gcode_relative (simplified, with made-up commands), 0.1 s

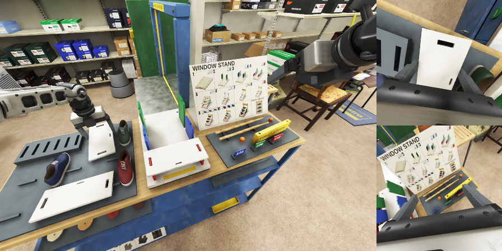R 467 -279 1181, 68 0 -73, 0 -100 0, 110. L 540 405 890, 0 0 -100, 46 -89 0, 95. Base. Camera 123 1 1339, 72 0 -69, 1 -100 0

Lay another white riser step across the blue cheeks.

T2 G91 G1 X-4.5 Y-8.5 Z16.9 A0.0 B0.0 C-4.4 S85.1
